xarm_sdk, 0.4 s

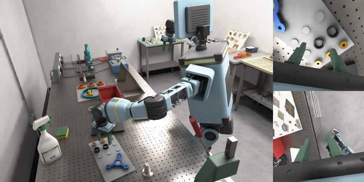R 367 -250 365, 19 -1 -98, -69 -72 -12, 41. L 423 613 64, 1 0 -100, 100 -2 1, 63. Base. Camera -186 1297 833, 43 -78 -46, -89 -46 -5
right.set_servo_cartesian([367.1, -250.2, 365.4, -173.0, -8.2, -44.9])
right.set_gripper_position(319)
left.set_servo_cartesian([422.7, 613.5, 64.1, 179.5, 0.0, 88.7])
left.set_gripper_position(483)
base.move(0.0, 0.0, 0.0)

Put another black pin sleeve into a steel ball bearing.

right.set_servo_cartesian([367.2, -250.1, 365.4, -173.1, -8.2, -44.9])
left.set_servo_cartesian([424.4, 612.2, 42.7, 179.6, -0.1, 88.7])
left.set_gripper_position(390)
